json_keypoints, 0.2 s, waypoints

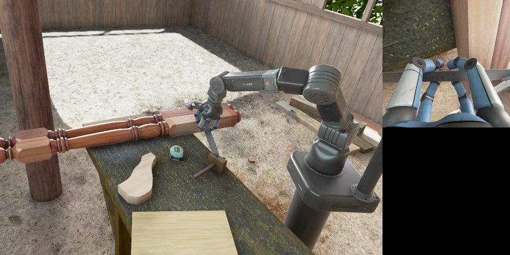R 516 -164 888, 12 -26 -96, -56 -82 15, 14, tips 0 -17 144, 14 -1 143, -1 13 142, -14 0 143. Camera 725 1014 1592, -11 -85 -51, -99 6 12
{"arm": {"points": [501.7, -133.7, 1003.1, 525.8, -150.4, 885.5, 506.9, -178.3, 890.6], "thumb": [0.0, -17.0, 144.3], "index": [14.0, -0.8, 143.2], "middle": [-1.2, 13.0, 142.5], "ring": [-14.0, 0.5, 143.1]}}

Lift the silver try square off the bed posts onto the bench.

{"arm": {"points": [501.6, -134.8, 1002.1, 525.6, -151.7, 884.6, 507.0, -179.1, 889.5], "thumb": [0.0, -16.0, 143.3], "index": [12.0, -0.8, 142.1], "middle": [-1.2, 12.0, 142.5], "ring": [-13.0, 0.5, 142.1]}}
